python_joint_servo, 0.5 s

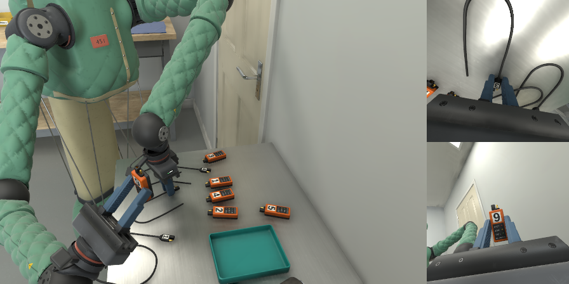R joints 28 39 2 77 -17 72 -68, 831 -543 250, 23 71 66, 97 -16 -17, 29. L joints 106 -13 -122 80 109 -67 154, 691 -319 15, 6 15 -99, -94 35 0, 17. Torso joints 647. Camera 1176 -825 629, -46 70 -55, 83 55 0
right.servo_j([0.493, 0.673, 0.033, 1.342, -0.296, 1.265, -1.191])
right.gripper.move(0.029)
left.servo_j([1.845, -0.233, -2.125, 1.395, 1.902, -1.173, 2.688])
left.gripper.move(0.017)
torso.move(0.647)

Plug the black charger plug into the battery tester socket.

right.servo_j([0.493, 0.673, 0.033, 1.343, -0.296, 1.264, -1.191])
right.gripper.move(0.000)
left.servo_j([1.880, -0.227, -2.083, 1.390, 1.926, -1.219, 2.675])
left.gripper.move(0.000)
